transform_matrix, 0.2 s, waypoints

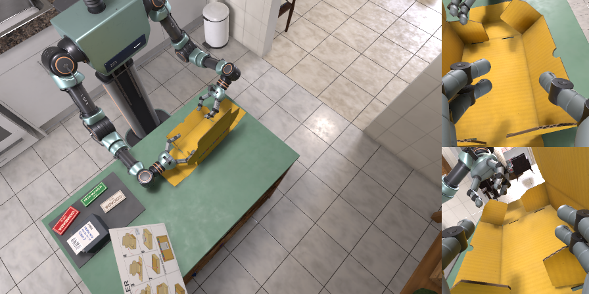R 525 -92 110, 5 100 -5, 92 -7 -38, 85, tips 0 -52 146, 12 50 147, -12 50 147. L 472 96 115, -3 -87 -50, -98 12 -16, 49, tips 0 34 146, 12 -33 147, -12 -32 147. Base. Camera 1003 -370 1251, -27 30 -91, 76 65 -1
right matrix: 0.380 0.924 0.051 0.525 0.027 -0.067 0.997 -0.092 0.925 -0.377 -0.050 0.110; gripper: 0.085; thumb: 0.000 -0.052 0.146; index: 0.012 0.050 0.147; middle: -0.012 0.050 0.147
left matrix: -0.203 -0.979 -0.028 0.472 -0.480 0.125 -0.868 0.096 0.853 -0.163 -0.495 0.115; gripper: 0.049; thumb: 0.000 0.034 0.146; index: 0.012 -0.033 0.147; middle: -0.012 -0.032 0.147
base: 0.000 0.000 0.000

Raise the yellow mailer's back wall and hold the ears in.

right matrix: 0.408 0.912 0.053 0.527 0.027 -0.071 0.997 -0.093 0.913 -0.405 -0.054 0.101; gripper: 0.095; thumb: 0.000 -0.053 0.146; index: 0.012 0.051 0.147; middle: -0.012 0.071 0.142
left matrix: -0.248 -0.964 -0.092 0.461 -0.341 0.176 -0.923 0.100 0.907 -0.197 -0.373 0.111; gripper: 0.050; middle: -0.012 -0.033 0.147
